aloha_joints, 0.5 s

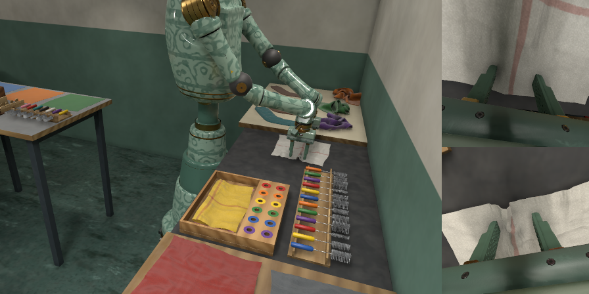R joints 27 -10 -15 49 151 92 87, 444 -93 13, -1 0 -100, -99 10 1, 50. L joints 42 1 -60 40 61 -80 -37, 462 86 13, 0 0 -100, -99 11 0, 55. Torso joints 500. Base. Camera 455 -1420 646, -24 87 -43, 96 28 5
[0.736, 0.014, -1.046, 0.691, 1.059, -1.399, -0.653, 0.50, 0.472, -0.173, -0.262, 0.864, 2.627, 1.601, 1.515, 0.45, 0.500, 0.000, 0.000, 0.000]

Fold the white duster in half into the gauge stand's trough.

[0.736, 0.013, -1.047, 0.681, 1.056, -1.388, -0.662, 0.46, 0.469, -0.174, -0.260, 0.861, 2.628, 1.592, 1.517, 0.42, 0.500, 0.000, 0.000, 0.000]
